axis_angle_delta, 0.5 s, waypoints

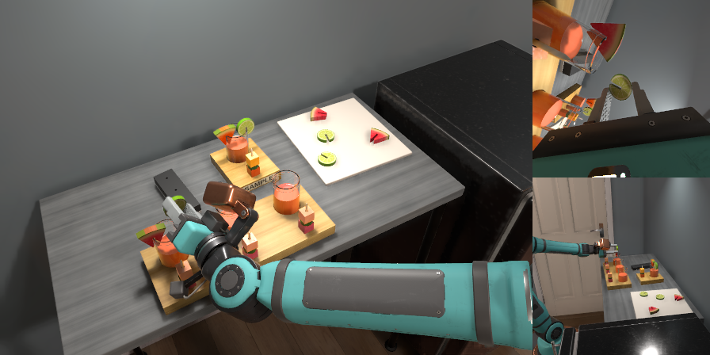R 471 357 1040, 95 31 -8, -14 63 76, 37. Base. Camera -83 330 1625, 69 -18 -70, -29 -96 -5

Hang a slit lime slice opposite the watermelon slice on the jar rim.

position: -0.1 0.2 -1.5; rotation: -0.90 0.32 -0.30 2.0; gripper: 3.5
base: 0.0 0.0 0.0
